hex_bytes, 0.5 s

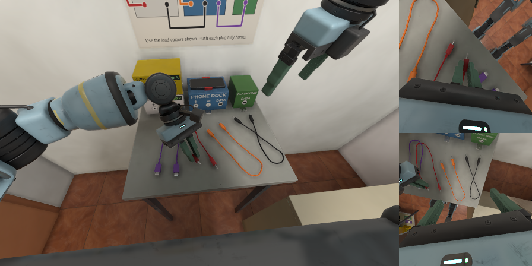R 191 170 278, -9 98 15, 86 0 51, 110. L -18 378 210, 36 84 -40, -74 0 -67, 11. Base. Head -5 52. Camera 425, 0 79 62, 100 0 0

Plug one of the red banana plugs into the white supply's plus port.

80080080080080080000072580C6B6A827FB40BFF2800800800800800
